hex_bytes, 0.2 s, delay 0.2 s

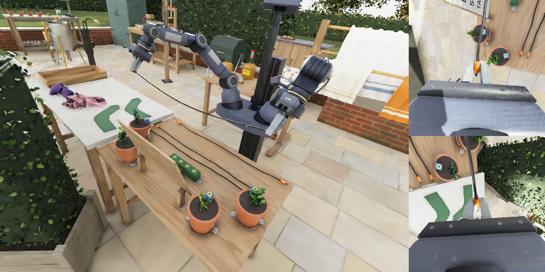R -363 322 1056, -44 85 -29, -57 -52 -64, 14. L 245 322 517, -45 85 -29, 57 52 64, 14. Base. Camera 759, 5 57 82, 100 -8 0

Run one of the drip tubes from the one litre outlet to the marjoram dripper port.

800800800800800800FFF800800800800800800FF3800800800
